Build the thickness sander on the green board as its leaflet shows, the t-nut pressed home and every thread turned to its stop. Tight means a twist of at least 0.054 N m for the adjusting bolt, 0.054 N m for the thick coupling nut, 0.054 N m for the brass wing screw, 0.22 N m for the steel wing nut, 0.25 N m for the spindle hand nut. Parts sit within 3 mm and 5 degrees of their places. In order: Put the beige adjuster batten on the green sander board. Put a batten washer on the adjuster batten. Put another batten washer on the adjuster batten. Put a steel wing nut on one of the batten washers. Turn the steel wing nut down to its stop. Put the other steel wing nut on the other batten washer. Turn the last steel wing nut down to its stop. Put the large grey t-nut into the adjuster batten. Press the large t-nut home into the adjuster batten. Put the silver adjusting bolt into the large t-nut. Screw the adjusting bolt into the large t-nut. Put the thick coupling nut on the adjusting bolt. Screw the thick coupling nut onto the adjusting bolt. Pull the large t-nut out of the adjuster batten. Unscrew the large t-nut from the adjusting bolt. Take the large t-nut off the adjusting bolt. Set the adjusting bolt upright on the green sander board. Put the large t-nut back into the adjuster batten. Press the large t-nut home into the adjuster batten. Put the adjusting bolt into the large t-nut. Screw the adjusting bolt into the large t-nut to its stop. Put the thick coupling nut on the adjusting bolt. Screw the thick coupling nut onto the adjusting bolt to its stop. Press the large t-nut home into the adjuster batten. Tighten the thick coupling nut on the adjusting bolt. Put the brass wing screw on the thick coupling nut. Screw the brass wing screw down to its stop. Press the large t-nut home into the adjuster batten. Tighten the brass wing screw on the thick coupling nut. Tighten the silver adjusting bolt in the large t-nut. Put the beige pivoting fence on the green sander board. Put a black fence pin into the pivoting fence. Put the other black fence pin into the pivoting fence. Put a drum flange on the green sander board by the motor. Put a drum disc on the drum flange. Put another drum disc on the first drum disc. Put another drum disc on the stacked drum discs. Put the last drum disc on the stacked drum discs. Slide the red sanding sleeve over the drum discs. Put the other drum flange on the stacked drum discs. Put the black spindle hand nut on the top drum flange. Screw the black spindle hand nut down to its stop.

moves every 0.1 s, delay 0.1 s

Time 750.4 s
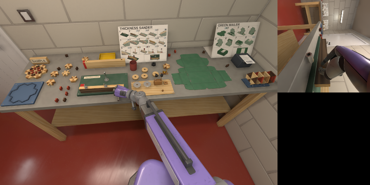C552 R457682393473562574405469492000t515537622i517559621m506536586r491531578l482532570e506650338

R501475495t500490500i499510501
R501471497
R501465498i500502500
R501462499
R501462500t500499500
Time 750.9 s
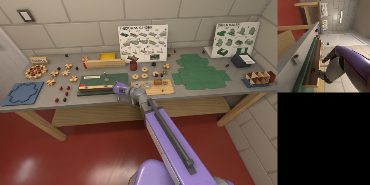C552 R457671391473562574405469492012t515526622i515570623m506536586r491531578l482532570e506640336

R501465500
R501477500
hold
hold
hold
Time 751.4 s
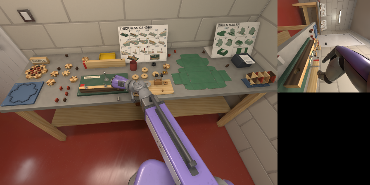C552 R457657392473562574405469492013t515525622i515570623m506536586r491531578l482532570e507629336

hold
B500501500
R500499499 B499505500
R500499499 B498511500
B497517500
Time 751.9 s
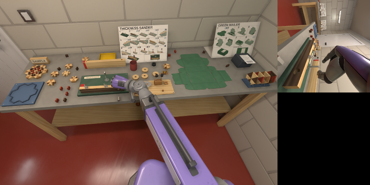C552 R457657392473562574405469492013t515525622i515570623m506536586r491531578l482532570e506629336

B497523500
B496529500
B495534500
B493539500
B493544500
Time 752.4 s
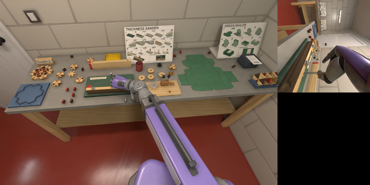C552 R457657392473562574405469492013t515525622i515570623m506536586r491531578l482532570e508629335

B492549500
B492554500
B491556500
B491560500
B490563501
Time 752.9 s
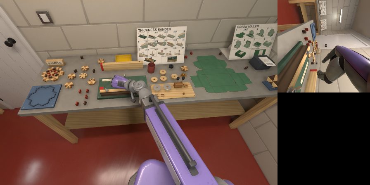C552 R457658392473562574405469492013t515525622i515570623m506536586r491531578l482532570e509629335

B489566501
B489568500
B489568500
B489569500
B489570500
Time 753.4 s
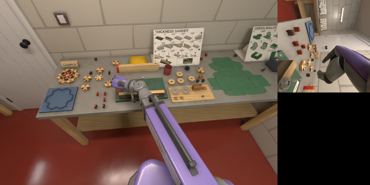C552 R457658391473562574405469492013t515525622i515570623m506536586r491531578l482532570e510629335

B489571500
B489570500
B489568500
B490566500
B490564500
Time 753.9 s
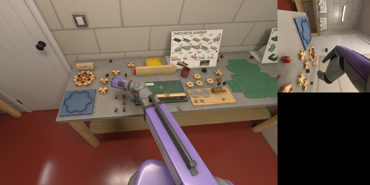C552 R457657391473562574405469492013t515525622i515570623m506536586r491531578l482532570e510629335

B490562500
B491559500
B492554501
B492550501
B492546500
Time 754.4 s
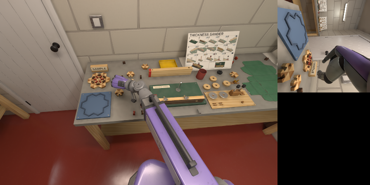C552 R457657391473562574405469492013t515525622i515570623m506536586r491531578l482532570e509629335

B493541500
B495536500
B496530500
B496525500
B496520500
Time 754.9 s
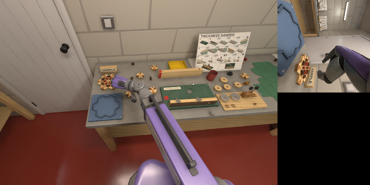C552 R457657391473562574405469492013t515525622i515570623m506536586r491531578l482532570e508629335

B498513500
B499507500
hold
hold
hold
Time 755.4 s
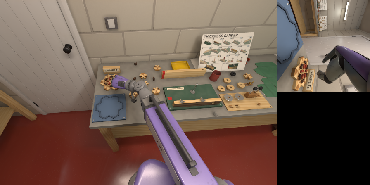C552 R457657391473562574405469492013t515525622i515570623m506536586r491531578l482532570e507629336

hold
R505496516498510502500
R512494533495521505500
R522493544492529506500
R531493544492532507500
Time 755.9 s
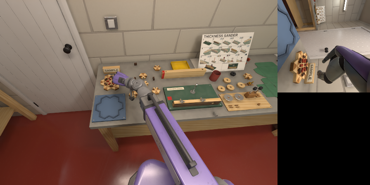C552 R460657400484564575407465510013t515525622i515570623m506537587r491531578l482532570e505629338

R537493539493531507500
R538495531494528506500
R540497526494527506500
R544498524494529506500
R550499521494530506500
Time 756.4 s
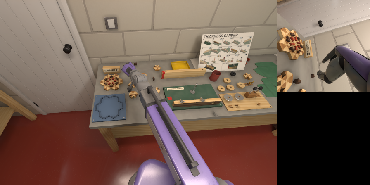C552 R480656417512574566428460557013t515525622i515570623m506537587r491531578l482532570e505626345

R556499518494531505500
R559500513494531506500
R560502508493531506500
R561504503493532506500
R560504498493531505500
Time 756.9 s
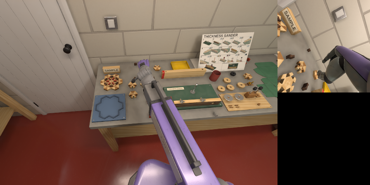C552 R508657423531584544471464589013t515525622i515570623m506537587r491531578l482532570e510623352

R560504494493531505500
R560505490492531506500
R559506487492532506500
R558506482492532506500
R557506479491532506500
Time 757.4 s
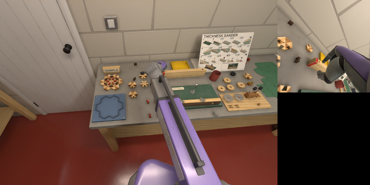C552 R537661418537592514524476594013t515525622i515570623m506537587r491531578l482532570e519620358

R556506475491532506500
R554505472491533506500
R552505469491534506500
R551504467490535507500
R549504466490536507500
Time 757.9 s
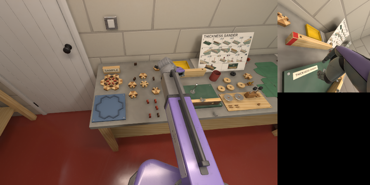C552 R563665404524595483573494568013t515525622i515570623m506537587r491531578l482532570e533617365

R547503466490535507500
R546502466490535507500
R547501468491533507500
R551502474492528506500
R555504480494520504500
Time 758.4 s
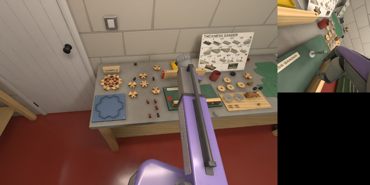C552 R585666387495593463598512517013t515525622i515570623m506537587r491531578l482532570e556615372

R558507487496510502500
R559511491
R557515494
R550519494
R535522493
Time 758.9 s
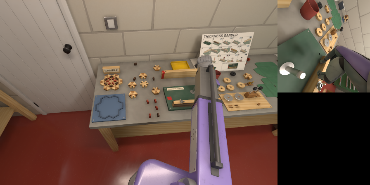C552 R613672382487590459599516503013t515525622i515570623m506537587r491531578l482532570e583619374

R520521494
R508512496
hold
hold
hold
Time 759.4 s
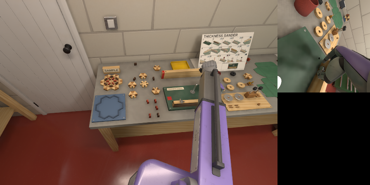C552 R620679380487590459599515503013t515525622i515570623m506537587r491531578l482532570e591626373

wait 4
R499499499
hold
R500499499
hold
hold
R501503495500500506500
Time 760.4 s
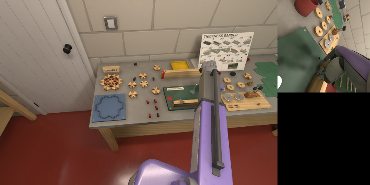C552 R620679380488591459599515503013t515525622i515570623m506537587r491531578l482532570e591626373

R503506492500500512500
R504507490500500516500
R504505492499500515500
R502503493499500511500
R502502495500500507500
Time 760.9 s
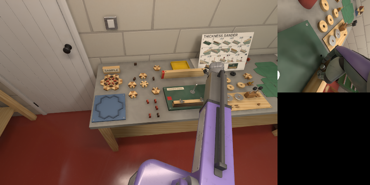C552 R620681377470586459594535503013t515525622i515570623m506537587r491531578l482532570e599626370

hold
R501500499500500502500
hold
R500499499
hold
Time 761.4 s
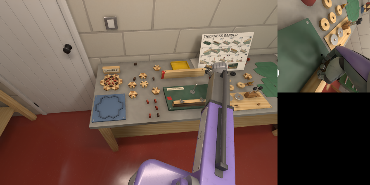C552 R620682376465584459592539503013t515525622i515570623m506537587r491531578l482532570e603626370

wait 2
R500499499500501499500t500503500i500497500
Rt500507500i500494499
Rt500510500i501491499
Rt500504500i500497500
Rt500504500i500504500
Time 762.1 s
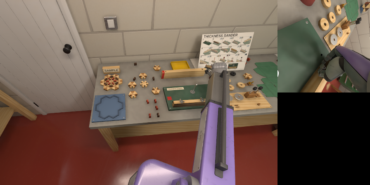C552 R621682376466584459592539502003t515533622i516564622m506537587r491531578l482532570e602626370

Rt500502499i499500500
Rt501508497i501492498m500499497r500499497l501500498
Rt501509497i502489498m500498496r500499496l502499496
Ri501491498m500498496r500499496
Ri501493499m500498496r500499496l502500496
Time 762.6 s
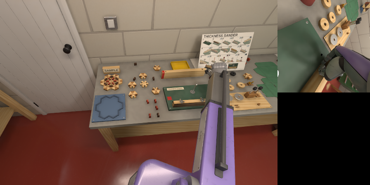C552 R620682376466584459592539502000t516536621i516564622m507535583r491530575l482531567e602626370

Rm500498496r500499496l501499496
Rm500499496r500499496l501499496
Rt500509497i501491498m500499496r500499496l501500496
Rm500499496r500499496l501500497
Rm500499496r500499496l501500497
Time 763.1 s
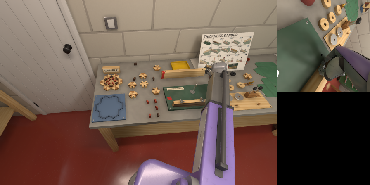C552 R620682376466584459592539502000t515536621i516563622m507533578r492529570l483530561e602626370

Rt501509497m500499496r500499496
R500499500m500499496r500500496l500501498
R500499502
R500499503m500500497r500500497l500501499
R500499504
R499499504
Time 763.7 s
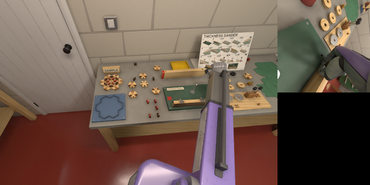C552 R620682377466584459592539502000t515536621i516563622m507532572r492528566l483531557e602626371

R499499504r500501498
R500499503
hold
hold
hold
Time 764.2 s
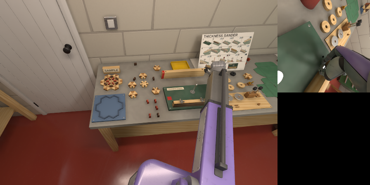C552 R620682379466584459592539502000t515536621i516563622m507532571r492529564l483531556e602626373

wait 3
R500499501
R500499504
R499499505
R499499504
R500499502
hold
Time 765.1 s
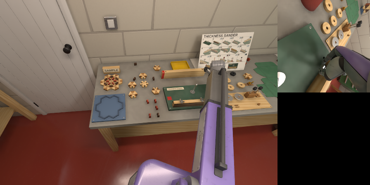C552 R620682381466584459592539502000t515536621i516563622m507532571r492529564l483531556e602626375

hold
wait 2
R500499497
R500499494
R500499493t502509497
R501499493
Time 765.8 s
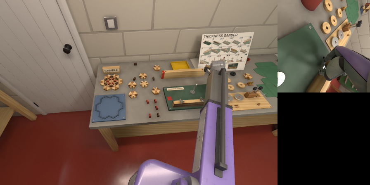C552 R620682380466584459592539502000t515536621i516563622m507532571r492529564l483531556e602626374

R501499493
R501499493
R500499494
R500499495
hold
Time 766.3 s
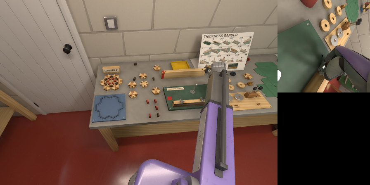C552 R620682378466584459592539502000t516536621i516563622m507532571r492529564l483531556e602626371

Rt500510497i501490498
R500499498t501512495i502488497
Rt501514495i502485497
Rt501516494i503483496
Rt501518493i503481495
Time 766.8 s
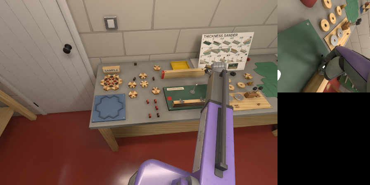C552 R620682377466584459592539502000t517537621i516563622m507532570r492529564l483531556e602626371

Rt501520491i503480494
hold
hold
hold
R500499497
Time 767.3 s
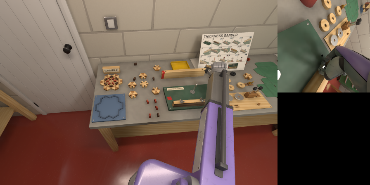C552 R620682377466584459592539502000t517537621i516563622m507532570r492529564l483531556e602626371

hold
R500499497
R500499497
hold
R500500497
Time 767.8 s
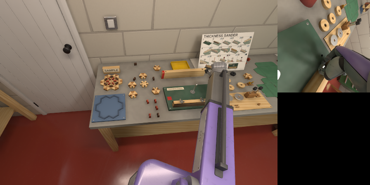C552 R620682377466584459592539502000t517537621i516563622m507532570r492529564l483531556e602626370

R500500496
hold
hold
hold
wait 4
R499499499t499519492i503479494
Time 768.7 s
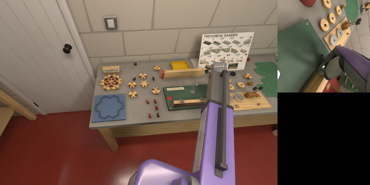C552 R621682377466585459592539502000t518537621i516563622m507532570r492529564l483531556e602625370

R499499501
R499499502
hold
R499499499t501517493i503484496m500501499r500500498
R500499497t500511496i501491498
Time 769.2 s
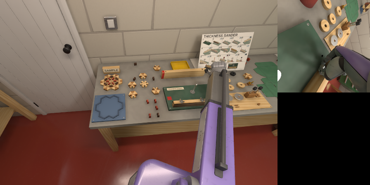C552 R620682378466584459592539502000t515536622i516562622m507532570r492529564l483531556e602626371

R500499496t501509497i501494499m500500499
R500499496t501511496i501492498
R500499496t500513495i501489498
R500499496t500514494i502485496
Rt500515493i502482495
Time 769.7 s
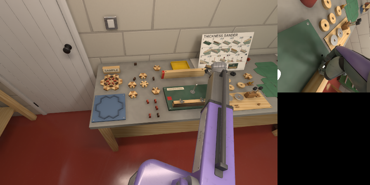C552 R620682377466584459592539502000t517537621i516564623m507532569r492529564l483531556e602626371

Rt500517493i503480495
Rt500518492i503478493
hold
hold
R500499499i503479494
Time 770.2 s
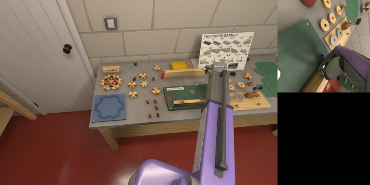C552 R620682377466584459592539502000t517537621i516564622m507532569r492529564l483531556e602625370

R500499500
hold
R499499499
R499500499t499513495i502485496
Rt499511496i502487497
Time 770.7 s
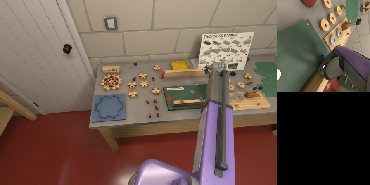C552 R620682377466584459592539502000t516537621i516564622m507532569r492529564l483531556e602626371

Rt500513495i502485496
R501500498t500515494i502483496
Rt501516493i503482495
Rt501518492i503480494
R501499498t501520491i503479494
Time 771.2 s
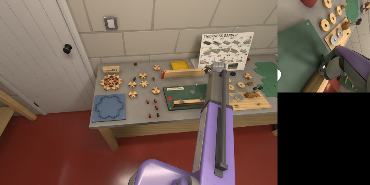C552 R620682378466584459592539502000t516537621i516563622m507532569r492529564l483531556e602626371

hold
R501498498
R500498499
hold
R499498498
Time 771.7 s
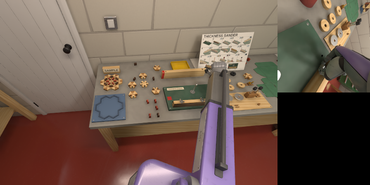C552 R620682378466584459592539502000t515536621i516562622m507532569r492529564l483531556e602626371

R499499498t501514495i502487497
Rt501512495i502489497
R499500498t501515494i502487497
Rt501517493i502484496
R500500499t501518493i503481495
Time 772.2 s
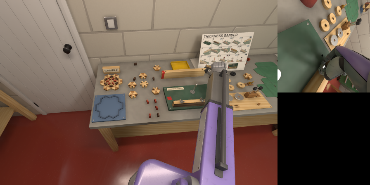C552 R620682377466584459592539502000t516537621i516564622m507532569r492529564l483531556e602626371

R501500499t501519492i503479494
Rt502520491
R501499498t501515494i502487497
R501498498t501517493i502485496
Rt501515494i502487497
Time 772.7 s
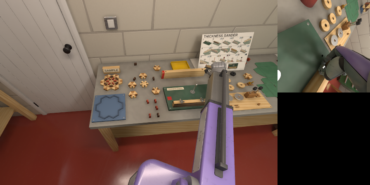C552 R620682378466584459592539502000t516536622i516562622m507532569r492529564l483531556e602626371

R500498499t501517493i502485496
Rt501519492i503483495
R499499498t501517493i503485496
Rt500510496i501491498
R500500497t500509497i500492498
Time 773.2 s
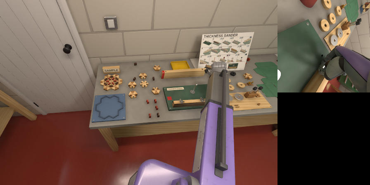C552 R620682377466584459592539502000t516537621i517563622m507532569r492529564l483531556e602626371

R501499496t500511496i501489497
Rt500513495i502486497
Rt500515494i503484496
Rt499516493i502481495
Rt500518492i503479494m500500501
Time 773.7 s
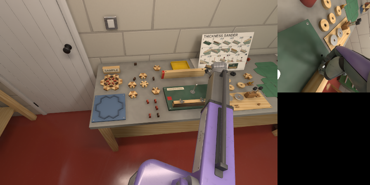C552 R620682377466584459592539502000t517537621i516564623m507532569r492529564l483531556e602625370

Rt500519491i503478493
hold
Rt499519492i503479494
hold
hold
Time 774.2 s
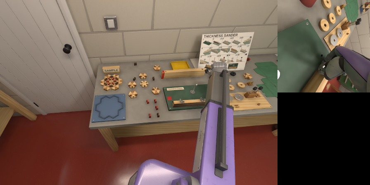C552 R620682377466584459592539502000t517538621i516564622m507532570r492529564l483531556e602625370

R499500499500497501500
R498500499500494501500
R498500499500492500500
R498500499500491500500
R499500498500493500500
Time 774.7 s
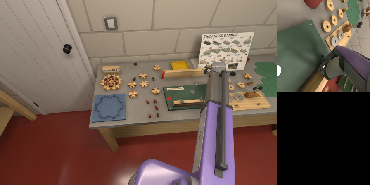C552 R620682377469584456592539510000t516538621i516564622m507532570r492529564l483531556e601625370

R499500498500496500500
hold
R500500497
R500499496
hold
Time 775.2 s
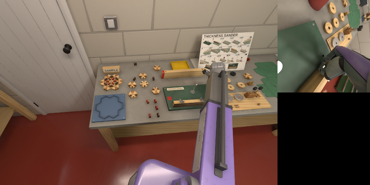C552 R620682377471584455591539515000t516538621i516564622m507532570r492529564l483531556e600626369

hold
hold
hold
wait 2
R500501497
hold
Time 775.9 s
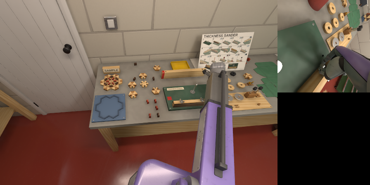C552 R620681377471584455591539515000t516538621i516564623m507532570r492529564l483531556e600625369

R500501497
R500501497
hold
R500501497
hold
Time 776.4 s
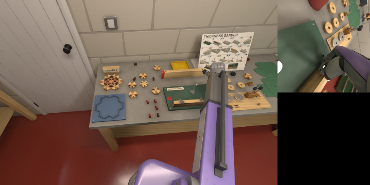C552 R620682377471584455591539515000t517538621i516564622m507532570r492529564l483531556e600626369

hold
R500500496
hold
hold
hold
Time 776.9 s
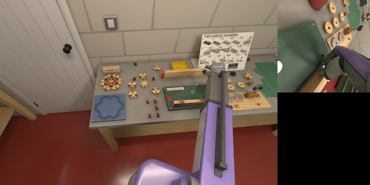C552 R620682377471584455591539515000t517538621i516564623m507532570r492529564l483531556e600625369

hold
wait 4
R499501497500500494500
R499501497501500491500
R500501497500500503500
R502501498499500514500
